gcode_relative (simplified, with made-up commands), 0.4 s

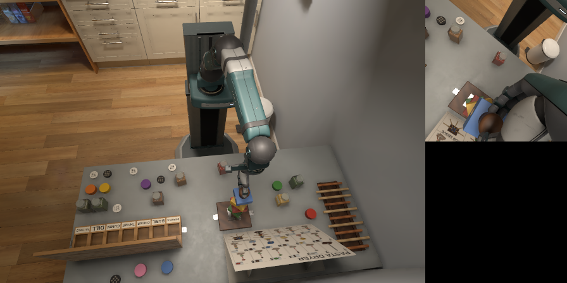R 654 45 348, 60 -6 -80, -80 8 -60, 31, tips 15 24 124, 22 68 125, 4 72 125. Base. Camera 896 -115 1115, -50 9 -86, 11 99 3

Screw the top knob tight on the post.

G91 G1 X0.3 Y2.4 Z0.0 A0.0 B0.1 C-29.8 S14.8
M100 (middle) 0.0 -1.1 0.0
